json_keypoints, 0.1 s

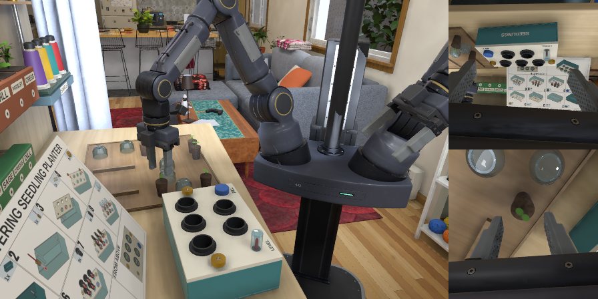R 366 -436 957, 0 0 -100, 27 96 0, 48. L 386 87 1123, 28 -62 -73, 91 40 0, 110. Base. Camera 1045 -21 1364, -86 -29 -41, -33 94 2
{"right": {"points": [367.0, -435.8, 1077.3, 357.3, -468.3, 957.3, 375.6, -402.8, 957.4]}, "left": {"points": [353.3, 161.2, 1211.1, 445.8, 113.0, 1123.1, 326.9, 60.5, 1122.8]}, "base": [0.0, 0.0, 0.000]}

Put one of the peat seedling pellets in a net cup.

{"right": {"points": [367.9, -436.1, 1051.1, 358.1, -468.6, 931.1, 376.4, -403.0, 931.1]}, "left": {"points": [353.2, 161.3, 1211.2, 445.6, 113.2, 1123.1, 326.7, 60.7, 1122.9]}, "base": [0.1, 0.1, 0.000]}
